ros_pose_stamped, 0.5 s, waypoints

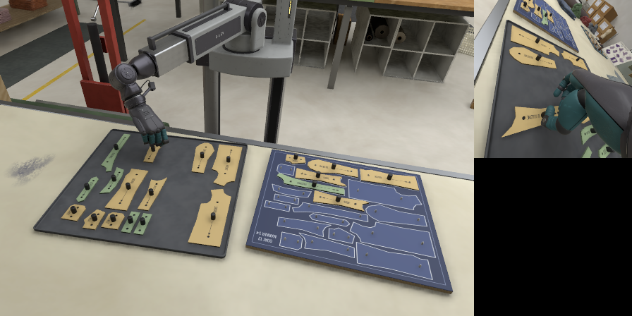R 622 -197 38, 0 0 -100, 59 81 1, 8, tips 18 29 104, 18 67 105, 7 36 87, -9 31 78, -18 32 70. Base. Camera 1451 154 685, -78 -8 -62, -14 99 4
pose: {position: {x: 0.6219, y: -0.1967, z: 0.0376}, orientation: {x: 0.308, y: 0.951, z: 0.002, w: 0.001}}
gripper: {position: 0.0080}
thumb: {thumb_x: 0.0180, thumb_y: 0.0285, thumb_z: 0.1043}
index: {index_x: 0.0179, index_y: 0.0670, index_z: 0.1050}
middle: {middle_x: 0.0067, middle_y: 0.0360, middle_z: 0.0867}
ring: {ring_x: -0.0087, ring_y: 0.0314, ring_z: 0.0784}
little: {little_x: -0.0182, little_y: 0.0320, little_z: 0.0703}
base: {forward: 0.0000, left: 0.0000, turn_left: 0.000}

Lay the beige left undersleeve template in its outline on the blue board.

pose: {position: {x: 0.6184, y: -0.2169, z: 0.0262}, orientation: {x: 0.302, y: 0.953, z: -0.001, w: 0.001}}
gripper: {position: 0.0079}
thumb: {thumb_x: 0.0180, thumb_y: 0.0286, thumb_z: 0.1043}
index: {index_x: 0.0181, index_y: 0.0677, index_z: 0.1057}
middle: {middle_x: 0.0066, middle_y: 0.0362, middle_z: 0.0869}
ring: {ring_x: -0.0083, ring_y: 0.0317, ring_z: 0.0774}
little: {little_x: -0.0179, little_y: 0.0322, little_z: 0.0708}
